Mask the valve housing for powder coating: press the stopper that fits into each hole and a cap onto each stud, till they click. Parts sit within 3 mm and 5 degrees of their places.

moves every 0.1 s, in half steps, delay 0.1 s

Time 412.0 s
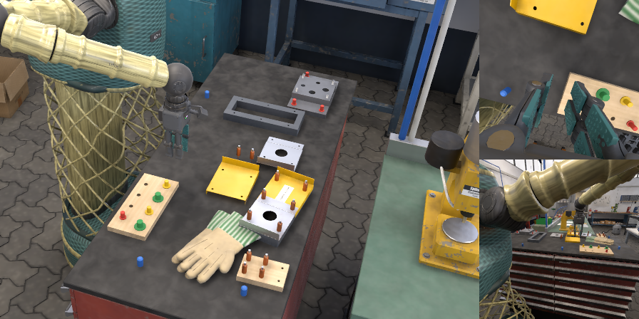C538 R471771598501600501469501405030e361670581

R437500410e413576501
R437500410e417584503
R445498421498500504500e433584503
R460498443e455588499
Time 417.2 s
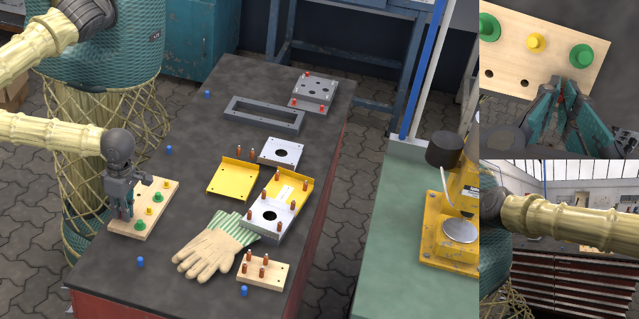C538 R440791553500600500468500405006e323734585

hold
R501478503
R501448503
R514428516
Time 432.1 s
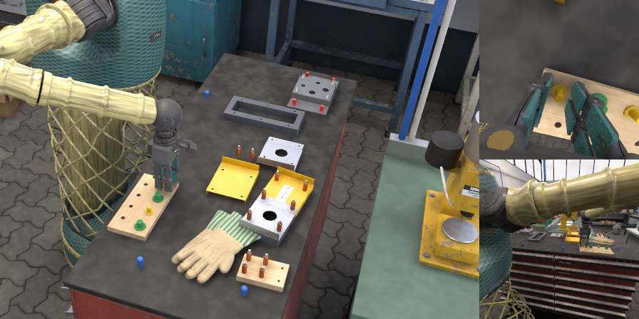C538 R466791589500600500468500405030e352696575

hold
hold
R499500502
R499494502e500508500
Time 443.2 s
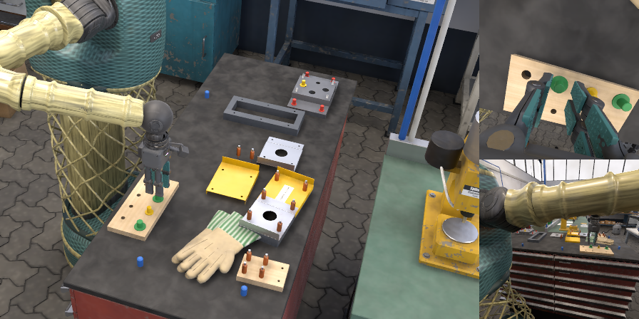C538 R461784575500600500468500405030e343702577

hold
hold
hold
R501498503
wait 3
R501516503
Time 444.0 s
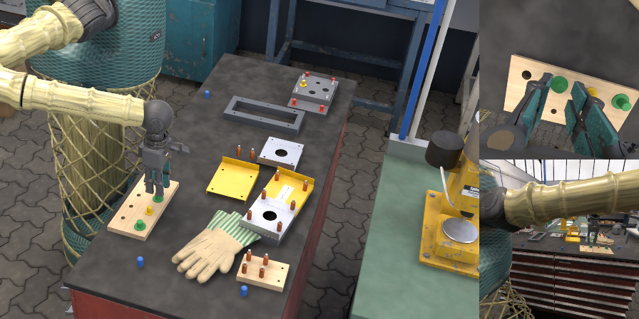C538 R462783575500600500468500405030e343702577

R504534502
R502538501
R500532500
R499518502
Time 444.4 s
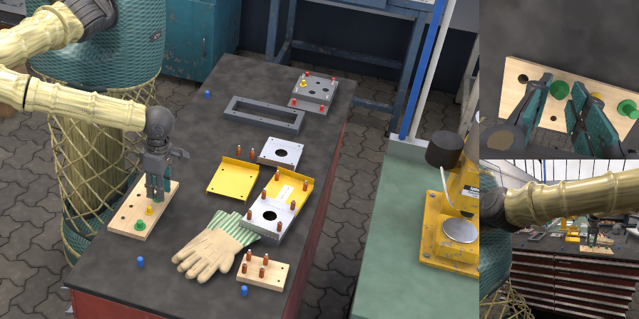C538 R462789575500600500468500405030e345701576

hold
hold
hold
hold
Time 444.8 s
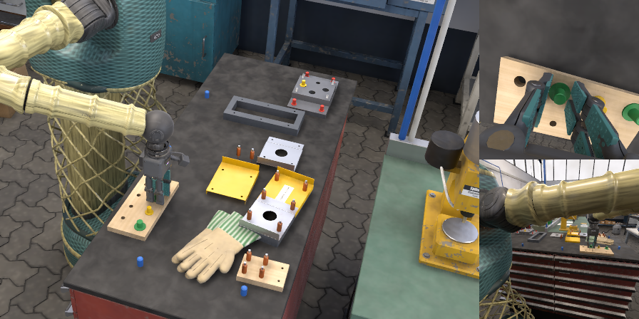C538 R462791575500600500468500405030e346701576

R502500501500500500470
hold
hold
hold
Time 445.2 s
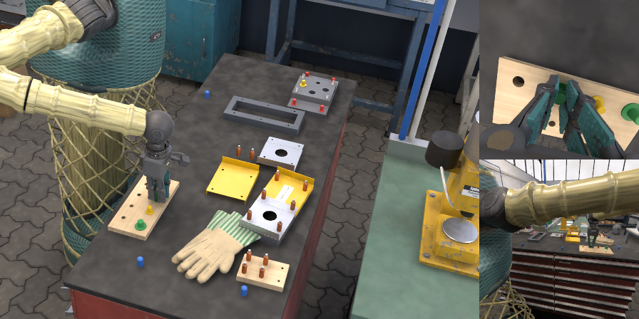C538 R462791575500600500468500405012e346701576

R499482502
R501452503
R512430516e496488503
R530420537e523462499
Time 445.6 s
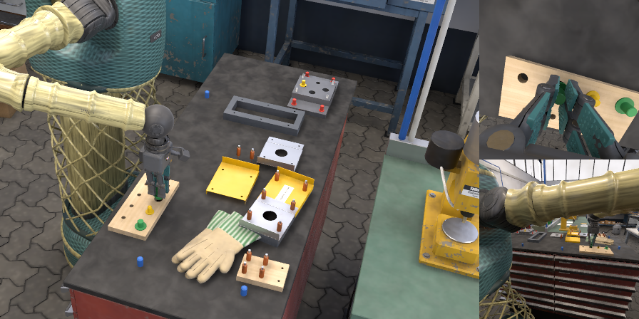C538 R463783576501600500468500405012e345700577

R550432559
R564454575
R572476586
R575488590e598432500
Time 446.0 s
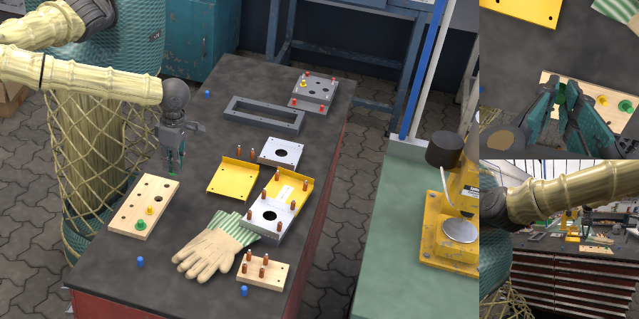C538 R473773588500600500468500405012e355688576

R574494587e601442502
R573498584e604448505
R575500585e608452510
R576502588e610456515
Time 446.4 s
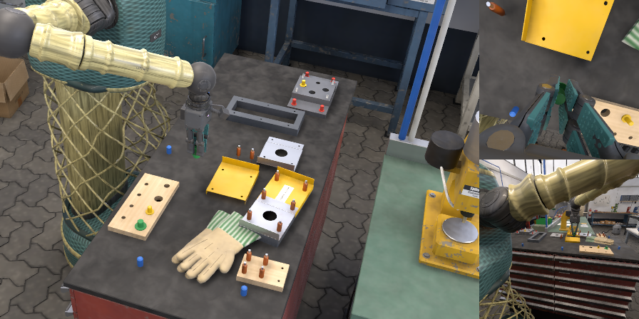C538 R491772609499600500468500405012e383671578

R575500590e610460520
R573498589e609464524
R574498587e609468529
R575500585e607474532
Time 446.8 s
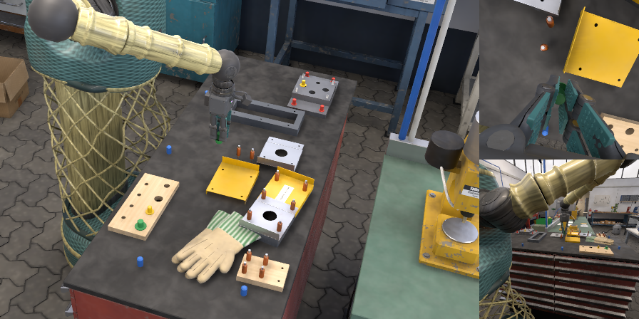C538 R505772626499600500468500405012e402664581

R577500586e605478538
R576500588e605482542
R576498588499500497500e603486546
R575500585e600490546
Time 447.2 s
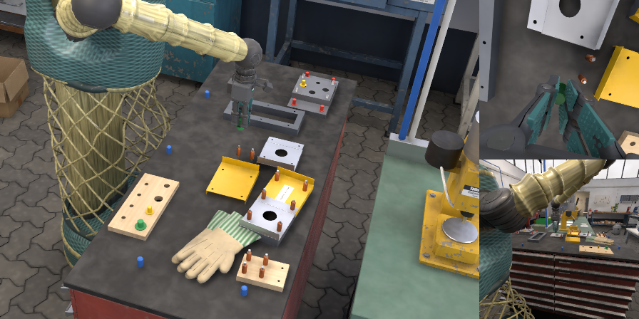C538 R521772645499600500468500405012e426659590

R575500585e599492553
R575500585e593496554
R577500586e591500555
R576500588e587504558
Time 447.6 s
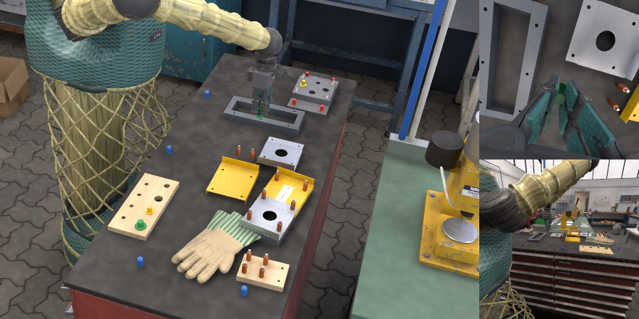C538 R539772666499600500469500405012e452657604

R574498587e584504563
R575500585e580508563
R575498585e579512565
R575500585e575514567
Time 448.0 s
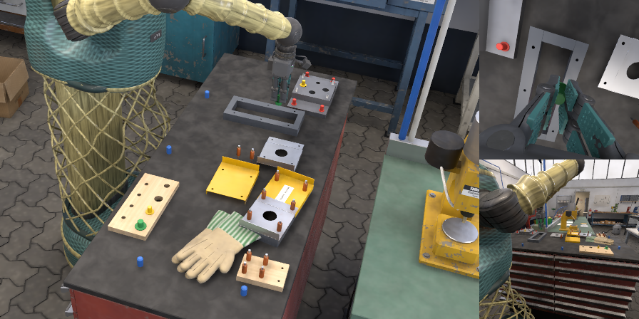C538 R554772684499600500469500405012e470658619

R575500585e572516570
R575500585e568518572
R574504587e567522574
R573508584e566528576
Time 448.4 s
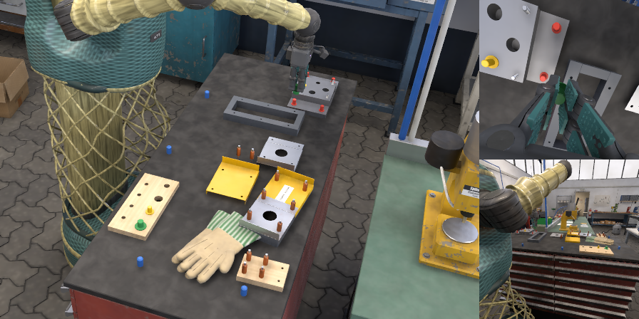C538 R570772703499600500468500405012e486662635

R568518577e560532570
R557526567e551536561
R541532547e537532545
R522532523e523524526
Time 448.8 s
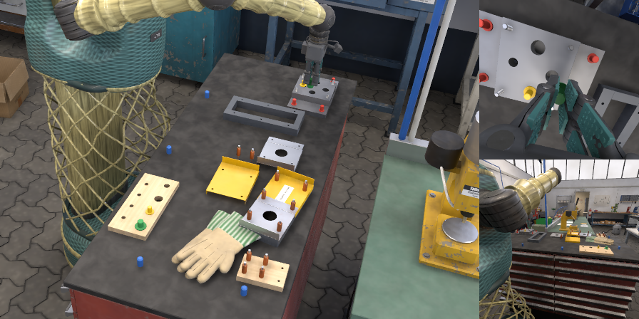C538 R582777718499600500468500405012e497670648

R508522506e510514507
R500510500e503506499
hold
R500500500
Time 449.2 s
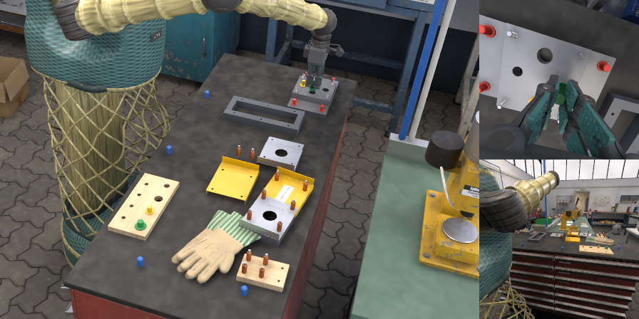C538 R583780719500600500468500405012e499672649

hold
R500502500
R500506500
R502512501
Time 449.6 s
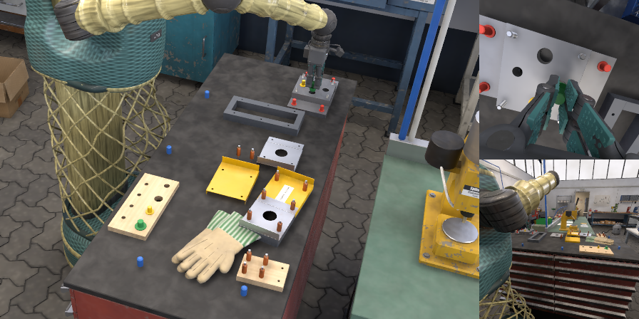C538 R584781719500600500468500405012e499672650

R502518501
R500524500
R498526499
R499528502e506516501
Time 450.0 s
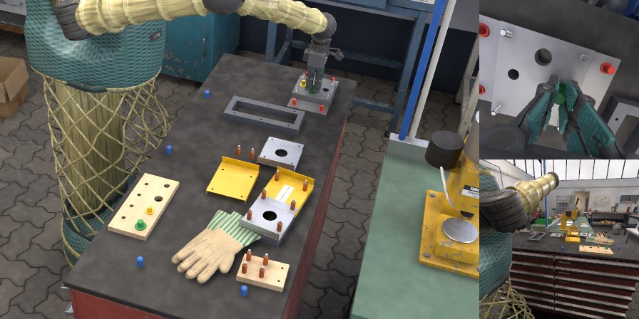C538 R584784719500600500468500405012e500673650

R502530501e507520499
R501532503e508518502
hold
R502522501
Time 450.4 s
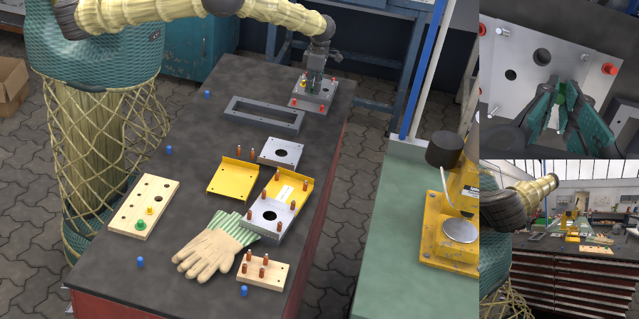C538 R583786719500600500468500405011e500675650

R502502501
R501494503
R501492503
hold
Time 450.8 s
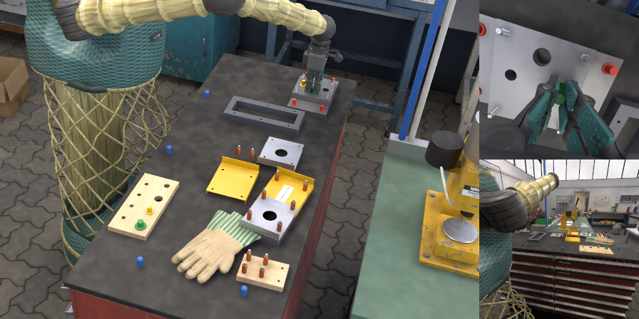C538 R583786719500600500468500405011e500674650

hold
R501492503500500500518
hold
hold
hold
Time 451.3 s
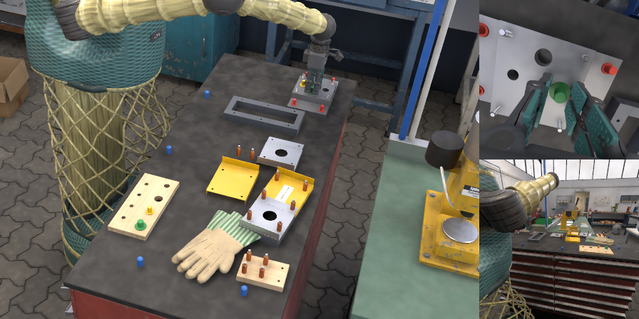C538 R584785719500600501468500405030e500674650

R500484500e496494498
R500454500e489480494
R484442480e474466477
R457454448e455458449
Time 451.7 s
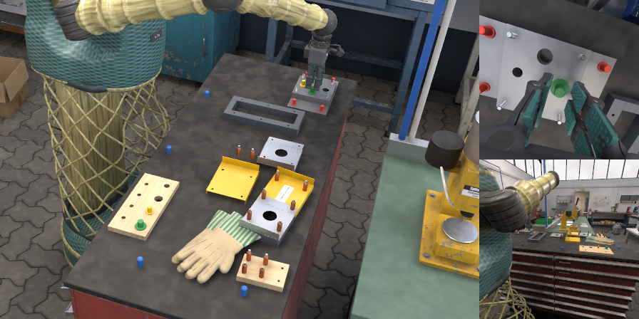C538 R583777718500600500469500405030e497669648

R438474421e444464427
R430488411e439470420
R429496412e436476421
R430498415e434480424
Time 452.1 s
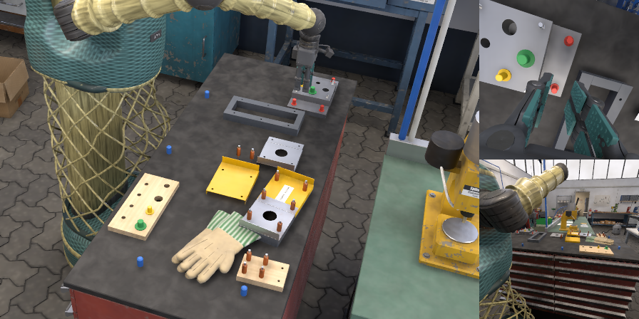C538 R568773700501600501468501405030e484662631

R428500414e432482428
R429502412e428484430
R430500411e426488431
R429500412e423492432
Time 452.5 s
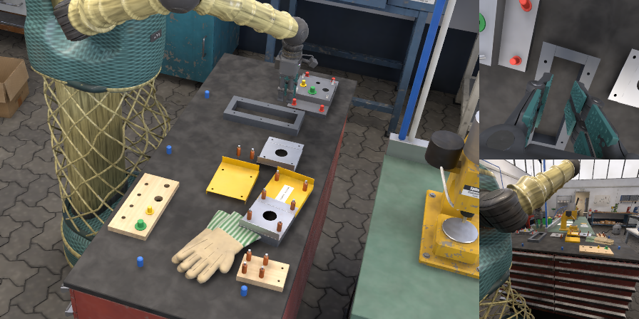C538 R553774681501600501468501405030e468659616

R429500412e421494435
R428500414e417496438
R429500412e416498441
R431500413e412502444
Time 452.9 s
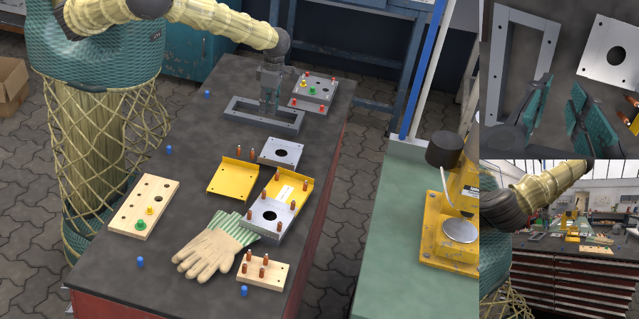C538 R540773664501600501469501405030e454658605

R431502413e410506448
R431500413e406508450
R429498412e404510451
R429500412e402514455
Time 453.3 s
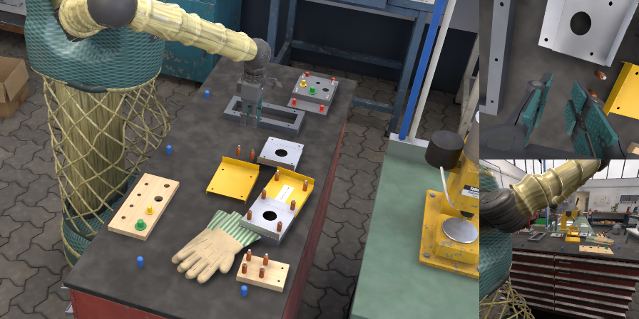C538 R523774642501600500468501405030e428660590

R428500414e401516461
R430500415e399520464
R430500415e397524468
R431500413e397528472
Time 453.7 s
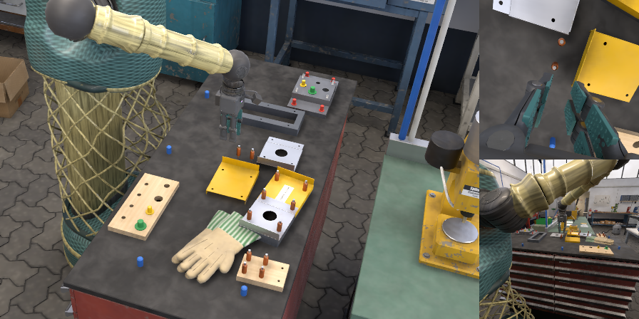C538 R507774623501600500468501405030e406664582

R431500413e397532477
R429500412e395534480
R429500412499500502500e398540484
R431498413e400546488
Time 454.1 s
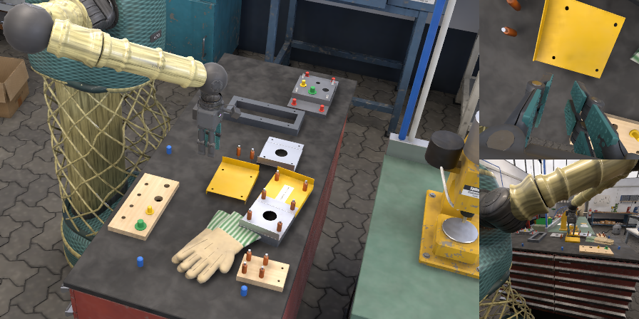C538 R492774604501600501469501405030e382673577

R431500413e398550491
R429500412e403552496
R431500413e410556500
R432500411e412562503
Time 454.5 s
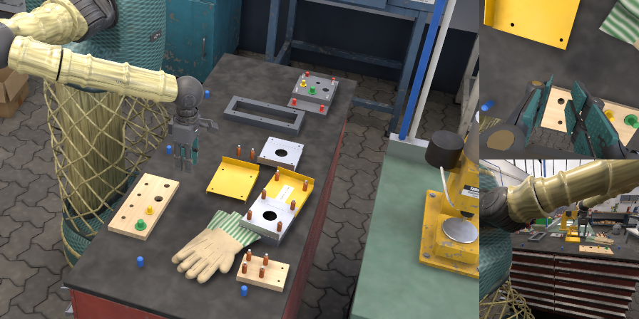C538 R477774585501600501469501405030e360685576

R431502413e418568506
R431508413e421572508
R436520421e439568508
R449532434499500502500e458558507
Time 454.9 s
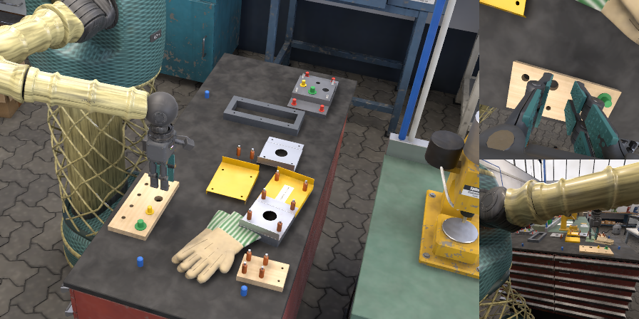C538 R464775569501600500469501405030e346697577

R465536454e478542504
R484532475e493520501
R495522493e503504499
Re503500499
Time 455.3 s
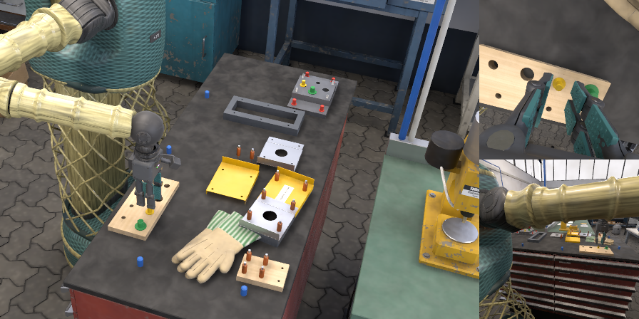C538 R457783560501600501469501405030e339707578

hold
hold
R501500503
hold
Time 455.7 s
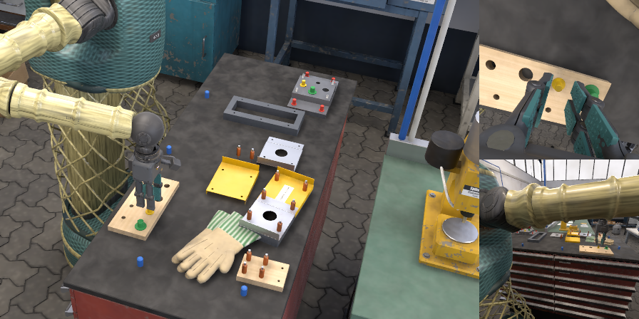C538 R457783561500600500469500405030e339706578

hold
R496502498
hold
hold
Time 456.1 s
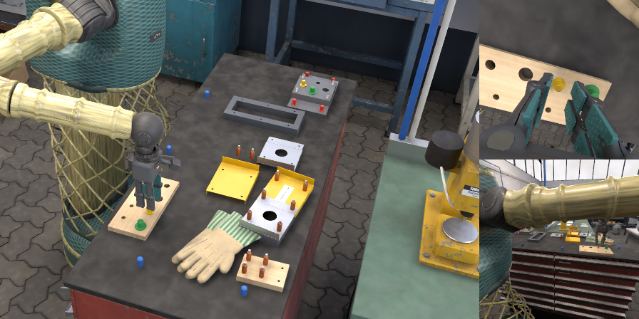C538 R457784560501600500468500405030e339707578

hold
hold
R504514505
R506532506
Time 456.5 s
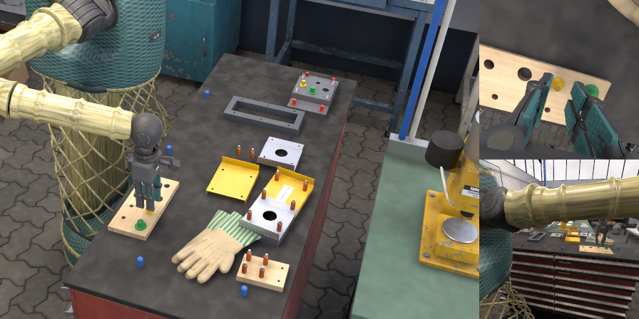C538 R457785560501600500469500405030e339707578

R503538504
R502530501
R500518500500500500500
hold
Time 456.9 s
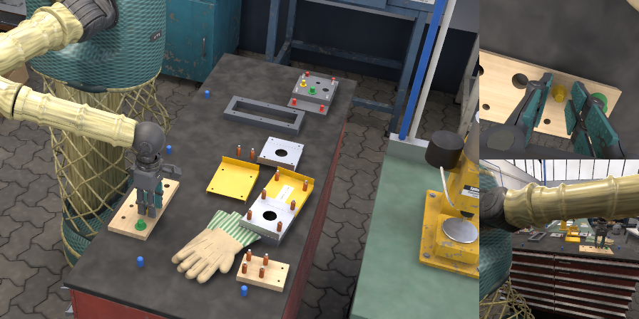C538 R457791561500600500468500405030e341706577

R501498503
hold
hold
hold
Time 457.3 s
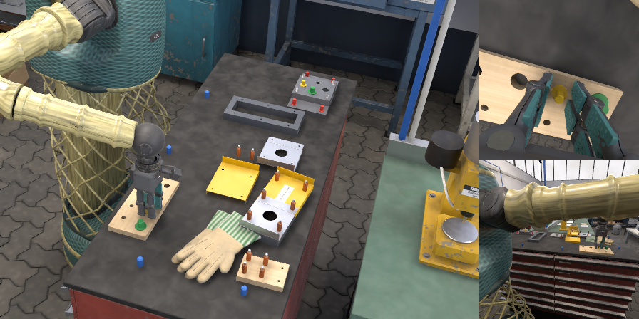C538 R457792561500600500468500405030e341706577

hold
R499498502
R501496503
hold
